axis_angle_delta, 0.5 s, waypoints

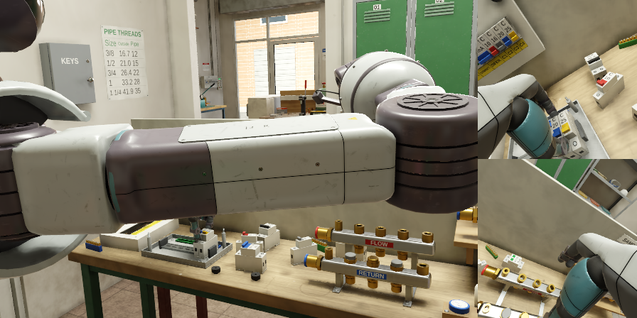R 812 -331 1183, 0 -1 -100, 100 0 0, 119, tips 21 -14 152, 30 130 154, 6 130 155. L 726 171 961, 1 -1 -100, -98 -21 -1, 23, tips 21 -27 153, 22 -86 154, 9 -56 79. Base. Camera -168 -745 1421, 75 64 -19, 64 -77 -5

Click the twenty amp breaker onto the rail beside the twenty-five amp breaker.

right position: 0.0 0.0 0.0; thumb: 0.0 0.0 0.0; index: 0.0 0.0 0.0; middle: 0.0 0.0 0.0
left position: 0.0 -0.1 -2.0; rotation: 0.05 0.96 -0.27 0.1; gripper: 0.8; thumb: 0.3 -2.3 -0.6; index: 0.4 2.2 -0.6; middle: 0.0 0.0 0.0
base: 0.0 0.0 0.0
